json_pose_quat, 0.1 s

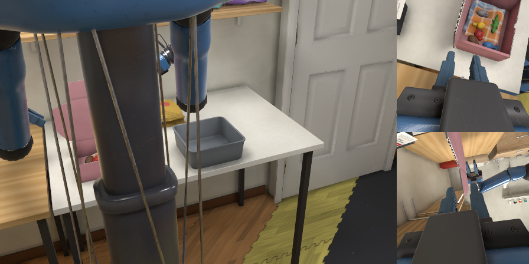R 544 -164 1075, 3 90 -43, -100 4 0, 26. L 526 196 977, 9 -70 -70, -99 -13 1, 29. Base. Camera -826 118 1584, 82 -31 -48, -37 -93 -3
{"right": {"position": [0.544, -0.164, 1.075], "rotation": [0.385, -0.586, 0.609, 0.371], "gripper": 0.026}, "left": {"position": [0.526, 0.196, 0.977], "rotation": [0.255, 0.695, -0.607, 0.287], "gripper": 0.029}, "base": [0.000, 0.000, 0.000]}

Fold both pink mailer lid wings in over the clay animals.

{"right": {"position": [0.547, -0.161, 1.076], "rotation": [0.381, -0.591, 0.604, 0.375]}, "left": {"position": [0.544, 0.193, 0.980], "rotation": [0.265, 0.663, -0.645, 0.273], "gripper": 0.026}}
